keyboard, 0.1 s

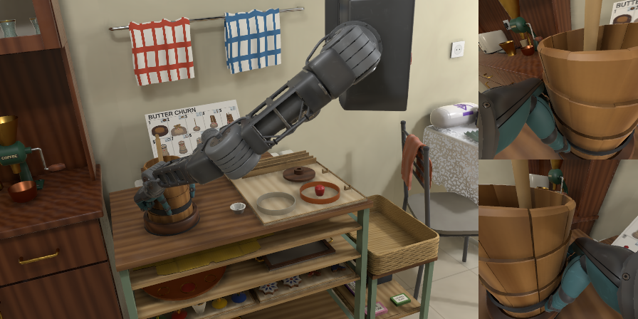R -268 667 1343, -19 90 -39, -89 1 46, 60, tips 11 -4 123, 12 99 124, 6 44 71, -10 41 63. L -328 665 1231, 18 92 36, 89 0 -45, 59, tips 9 4 123, 13 -98 125, 6 -43 70, -10 -40 63. Base. Camera 749, -3 38 92, 100 8 0

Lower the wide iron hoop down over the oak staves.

R> x15 L> x15
